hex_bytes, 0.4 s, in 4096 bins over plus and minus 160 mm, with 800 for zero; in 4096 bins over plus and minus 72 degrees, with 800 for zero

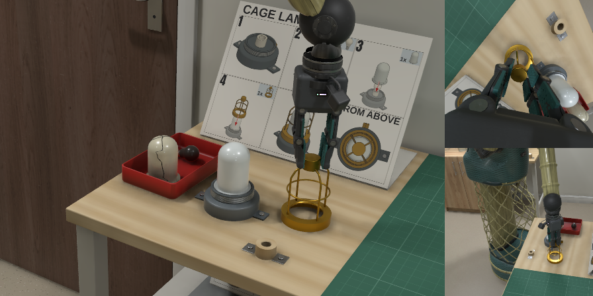R 177 548 1115, 0 100 1, -100 0 -1, 29. Camera 678, 2 44 90, 100 -5 0

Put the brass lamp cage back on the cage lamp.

8057FB7AA7FB7FF7F8CAD
